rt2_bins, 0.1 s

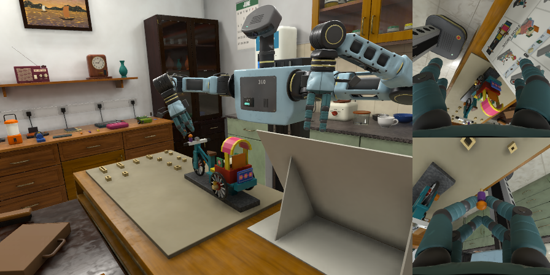R 359 -174 176, -30 27 -92, -68 -74 1, 7, tips 18 -11 130, 19 12 130, -19 7 130, -19 -4 130. L 300 369 262, 4 -8 -100, 87 49 0, 112, tips 19 66 131, 19 -66 131, -19 -66 131, -19 66 131. Base. Camera 976 753 404, -59 -77 -23, -78 62 -6

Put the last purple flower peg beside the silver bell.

0 130 145 135 129 130 141 255 128 128 128 128 128 128 128 128 128 128 128 128 128 128 128 128 128 128 0 128 128 128 128 128 128 128 128 128 128 128 128 128 128 128
